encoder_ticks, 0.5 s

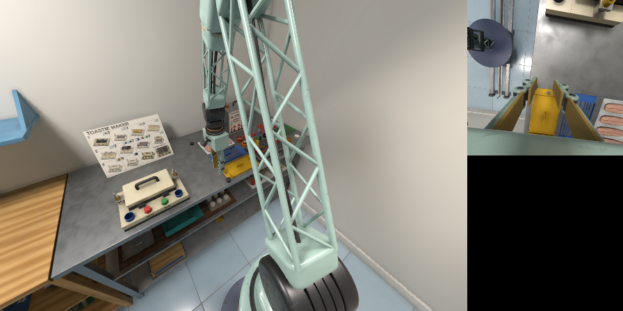R joints 13 31 124 1 24 -104, 626 -136 115, 0 0 -100, 100 1 0, 46. Torso joints 154. Base. Camera 49 161 743, 63 -44 -64, -57 -82 0
2195,2405,3463,2054,2324,868,46,154,0,0,2048

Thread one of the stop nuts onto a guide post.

2248,2439,3508,2044,2247,1228,46,154,0,0,2048
